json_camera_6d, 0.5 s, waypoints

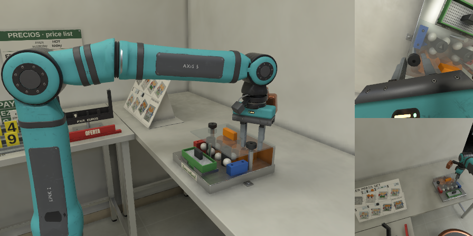R 222 78 790, 3 95 32, -85 -15 51, 38. Camera 446, -3 -95 -32
{"arm": {"position": [0.222, 0.078, 0.790], "rotation": [-0.532, 0.283, -0.798, -0.846, -0.146, 0.512], "gripper": 0.038}}

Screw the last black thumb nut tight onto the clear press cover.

{"arm": {"position": [0.222, 0.078, 0.790], "rotation": [0.599, 0.241, -0.764, -0.800, 0.214, -0.560], "gripper": 0.038}}
